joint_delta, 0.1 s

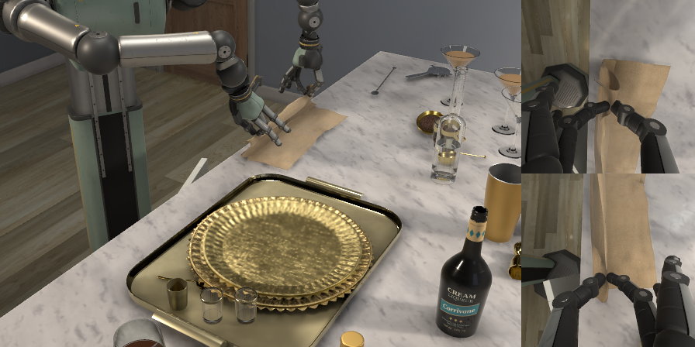R joints 84 -16 -90 69 -66 9 140, 400 297 81, -21 41 -89, 83 56 6, 0, tips 0 -13 146, 23 86 142, 0 5 148, -23 77 145. L joints 23 128 -62 126 -43 11 -45, 223 565 81, 0 -1 -100, 85 52 0, 0, tips 0 12 143, 23 -78 145, 0 -5 142, -23 -78 145. Torso joints 808. Camera 1801 -417 861, -77 40 -50, 46 89 0

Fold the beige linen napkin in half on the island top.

R488492465459561491455500t500518492i500502499m500474485r500500500 L470439533442485489497500t500483491i500500501m500522488r500500500
